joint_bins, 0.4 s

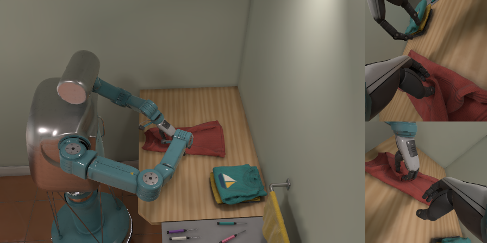R joints 90 30 -88 92 83 -50 -3, 542 -31 882, 0 1 -100, 43 90 1, 34, tips 15 22 125, 21 71 125, 4 71 125. L joints 41 25 -48 119 19 -92 22, 473 106 814, 4 20 -98, -86 50 7, 26, tips 15 -26 124, 21 -68 125, 4 -68 125. Torso joints 245. Base. Camera 357 -1167 2220, 10 70 -71, 99 -13 2

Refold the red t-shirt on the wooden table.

127 125 129 123 130 128 124 90 128 128 128 128 128 128 128 128 128 136 125 133 134 136 113 129 84 129 130 128 128 126 128 128 127 128 128 128 128 128
